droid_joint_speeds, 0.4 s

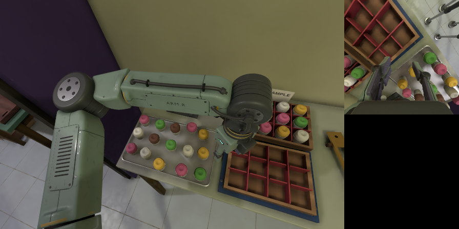R joints -31 101 79 118 -105 -94 44, 589 -204 100, 0 0 -100, -73 68 0, 54. Torso joints 617. Base. Camera 381 -157 584, 50 27 -82, 31 -94 -12

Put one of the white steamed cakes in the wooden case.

[-0.23, 0.03, -0.02, 0.13, -0.03, 0.04, -0.65, 0.55, 0.000, 0.000, 0.000, 0.000]
